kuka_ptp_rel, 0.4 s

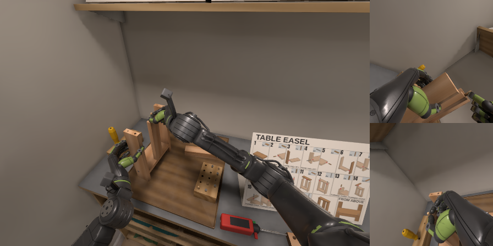R joints 52 21 -49 109 11 -70 120, 595 3 299, 50 76 -42, 82 -57 -5, 0, tips 17 36 106, 19 55 108, 7 44 68, -10 42 60, -21 41 54. L joints 14 23 -43 119 134 54 -26, 524 81 226, 79 -61 0, -61 -79 0, 53, tips 15 -12 124, 21 -80 125, 5 -81 125, -12 -81 122, -27 -76 109. Torso joints 449. Base. Head -13 38. Camera 107 -19 631, 77 -17 -61, -22 -98 0

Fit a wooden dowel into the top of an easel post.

R: GRIP(7.5)
R: SET_thumb({thumb_x -0.1, thumb_y -4.1, thumb_z 0.5})
R: SET_index({index_x -1.0, index_y 7.2, index_z -0.1})
R: SET_middle({middle_x 0.0, middle_y -1.1, middle_z 3.9})
R: SET_ring({ring_x 0.2, ring_y 0.1, ring_z 2.7})
R: SET_little({little_x -0.5, little_y -1.6, little_z 4.4})
L: GRIP(38.7)
